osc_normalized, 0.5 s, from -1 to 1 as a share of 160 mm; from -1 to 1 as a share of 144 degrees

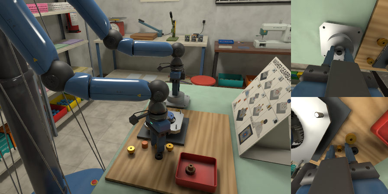R 529 -151 867, -1 0 -100, 58 -81 0, 34. L 597 248 906, 0 0 -100, -22 -98 0, 34. Base. Camera 577 -752 1367, -13 89 -44, 99 13 -3

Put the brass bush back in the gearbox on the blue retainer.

[0.000, 0.000, 0.000, 0.000, 0.000, 0.000, 1.00, 0.000, 0.000, 0.000, 0.000, 0.000, 0.000, 0.50, 0.000, 0.000, 0.000]
